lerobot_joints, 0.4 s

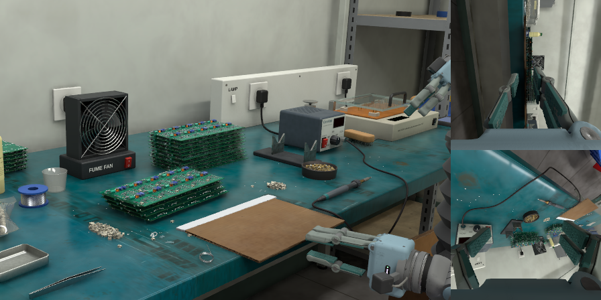R joints 23 42 115 73 -90 0, 437 -234 153, 43 53 -73, -55 79 26, 120. L joints -35 6 103 -142 -26 60, 329 288 3, 98 22 1, -1 0 100, 28. Torso joints 253. Camera -162 1078 401, 65 -72 -25, -74 -68 4
{"right_j1.pos": 22.5, "right_j2.pos": 42.1, "right_j3.pos": 115.3, "right_j4.pos": 73.3, "right_j5.pos": -90.2, "right_j6.pos": 0.1, "right_grip.pos": 100, "left_j1.pos": -35.5, "left_j2.pos": 5.7, "left_j3.pos": 103.4, "left_j4.pos": -142.1, "left_j5.pos": -26.2, "left_j6.pos": 59.8, "left_grip.pos": 23, "t1.pos": 252.5}

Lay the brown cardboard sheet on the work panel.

{"right_j1.pos": 22.5, "right_j2.pos": 42.1, "right_j3.pos": 115.2, "right_j4.pos": 73.2, "right_j5.pos": -90.3, "right_j6.pos": 0.1, "right_grip.pos": 100, "left_j1.pos": -34.9, "left_j2.pos": 5.6, "left_j3.pos": 103.6, "left_j4.pos": -140.9, "left_j5.pos": -25.3, "left_j6.pos": 58.4, "left_grip.pos": 23, "t1.pos": 252.6}
